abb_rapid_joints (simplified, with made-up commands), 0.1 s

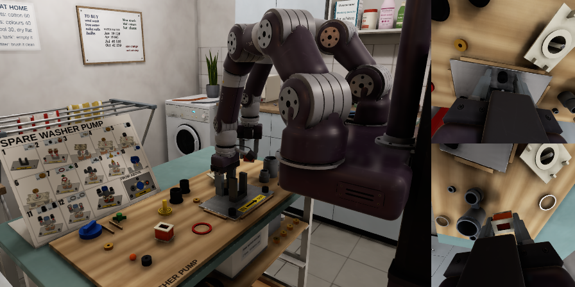R joints 3 39 25 93 1 23 -121, 457 -206 91, 0 1 -100, 88 47 0, 42. L joints -29 39 43 75 -1 23 30, 415 -4 39, 1 0 -100, 0 -100 0, 50. Torso joints 825. Base. Camera -159 744 482, 61 -74 -29, -77 -63 -1
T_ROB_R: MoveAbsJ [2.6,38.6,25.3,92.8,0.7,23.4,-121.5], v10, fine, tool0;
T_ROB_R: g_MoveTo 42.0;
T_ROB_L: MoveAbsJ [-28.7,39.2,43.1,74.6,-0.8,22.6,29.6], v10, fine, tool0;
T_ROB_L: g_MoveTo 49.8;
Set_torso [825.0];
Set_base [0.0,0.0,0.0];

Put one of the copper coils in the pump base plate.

T_ROB_R: MoveAbsJ [2.6,38.6,25.3,92.8,0.7,23.4,-121.4], v10, fine, tool0;
T_ROB_R: g_MoveTo 32.0;
T_ROB_L: MoveAbsJ [-28.8,38.6,42.6,74.9,-0.7,23.9,29.5], v30, fine, tool0;
Set_base [-0.1,0.0,0.0];
